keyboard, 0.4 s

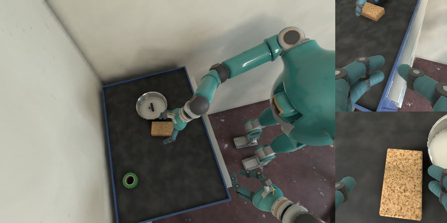R -82 830 305, -60 80 -7, -11 1 99, 98, tips 0 -58 146, 12 56 147, -12 59 146. L 186 736 90, -48 62 62, 84 14 52, 17, tips 0 18 145, 12 -17 146, -12 -17 146. Camera 888, -8 90 42, 100 8 0

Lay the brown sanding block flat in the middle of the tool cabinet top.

R> d1 w1 e1 x1
